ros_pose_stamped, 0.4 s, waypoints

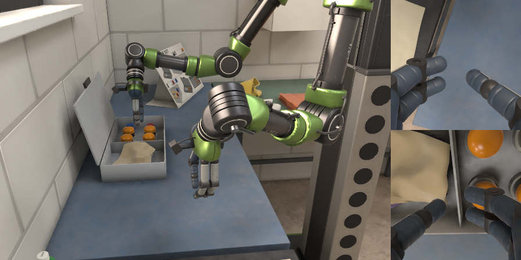R 625 -137 136, 0 9 -100, 1 -100 -9, 18, tips 0 -18 145, 12 17 146, -12 17 146. L 444 366 163, 14 0 -99, 29 -96 4, 19, tips 0 19 145, 12 -17 146, -12 -17 146. Base. Camera 498 1004 594, -7 -91 -41, -100 8 -1
right_pose: {position: {x: 0.6249, y: -0.1374, z: 0.1357}, orientation: {x: -0.999, y: -0.005, z: 0.000, w: 0.047}}
right_gripper: {position: 0.0176}
right_thumb: {thumb_x: 0.0000, thumb_y: -0.0180, thumb_z: 0.1454}
right_index: {index_x: 0.0115, index_y: 0.0168, index_z: 0.1465}
right_middle: {middle_x: -0.0115, middle_y: 0.0166, middle_z: 0.1464}
left_pose: {position: {x: 0.4443, y: 0.3663, z: 0.1629}, orientation: {x: 0.986, y: 0.149, z: 0.070, w: 0.011}}
left_gripper: {position: 0.0187}
left_thumb: {thumb_x: 0.0000, thumb_y: 0.0186, thumb_z: 0.1450}
left_index: {index_x: 0.0115, index_y: -0.0173, index_z: 0.1463}
left_middle: {middle_x: -0.0115, middle_y: -0.0172, middle_z: 0.1462}
base: {forward: 0.0000, left: 0.0000, turn_left: 0.000}

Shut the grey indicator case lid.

right_pose: {position: {x: 0.6248, y: -0.1378, z: 0.1824}, orientation: {x: -0.999, y: -0.005, z: 0.001, w: 0.045}}
right_gripper: {position: 0.0180}
right_index: {index_x: 0.0115, index_y: 0.0167, index_z: 0.1465}
right_middle: {middle_x: -0.0115, middle_y: 0.0165, middle_z: 0.1464}
left_pose: {position: {x: 0.4446, y: 0.3663, z: 0.2076}, orientation: {x: 0.986, y: 0.149, z: 0.070, w: 0.011}}
left_thumb: {thumb_x: 0.0000, thumb_y: 0.0194, thumb_z: 0.1456}
left_index: {index_x: 0.0115, index_y: -0.0171, index_z: 0.1462}
left_middle: {middle_x: -0.0115, middle_y: -0.0171, middle_z: 0.1463}
base: {forward: -0.0002, left: 0.0000, turn_left: 0.000}
